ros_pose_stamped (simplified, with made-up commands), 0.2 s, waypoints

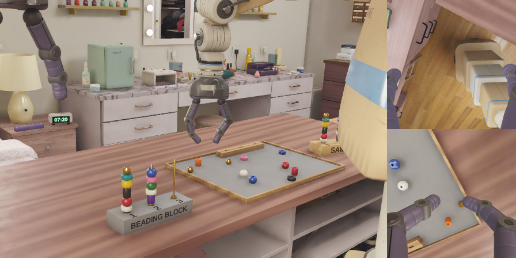R 435 -328 115, 0 3 -100, 86 51 1, 28, tips 0 -23 146, 0 22 147. L 454 280 307, 0 0 -100, 0 -100 0, 126, tips 0 75 146, 0 -74 147. Base. Camera 95 687 410, 34 -91 -25, -93 -36 4
right_pose: {position: {x: 0.4352, y: -0.3281, z: 0.1155}, orientation: {x: -0.493, y: -0.870, z: -0.013, w: 0.009}}
right_gripper: {position: 0.0278}
right_thumb: {thumb_x: 0.0000, thumb_y: -0.0225, thumb_z: 0.1457}
right_index: {index_x: 0.0000, index_y: 0.0218, index_z: 0.1465}
left_pose: {position: {x: 0.4536, y: 0.2804, z: 0.3073}, orientation: {x: -1.000, y: 0.000, z: 0.001, w: 0.000}}
left_gripper: {position: 0.1261}
left_thumb: {thumb_x: 0.0000, thumb_y: 0.0746, thumb_z: 0.1460}
left_index: {index_x: 0.0000, index_y: -0.0740, index_z: 0.1466}
base: {forward: 0.0000, left: 0.0000, turn_left: 0.000}

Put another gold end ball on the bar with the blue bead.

right_pose: {position: {x: 0.4282, y: -0.3822, z: 0.0999}, orientation: {x: -0.459, y: -0.889, z: -0.007, w: 0.008}}
right_gripper: {position: 0.0276}
right_thumb: {thumb_x: 0.0000, thumb_y: -0.0221, thumb_z: 0.1456}
right_index: {index_x: 0.0000, index_y: 0.0216, index_z: 0.1464}
left_pose: {position: {x: 0.4536, y: 0.2804, z: 0.3072}, orientation: {x: -1.000, y: 0.000, z: 0.001, w: 0.000}}
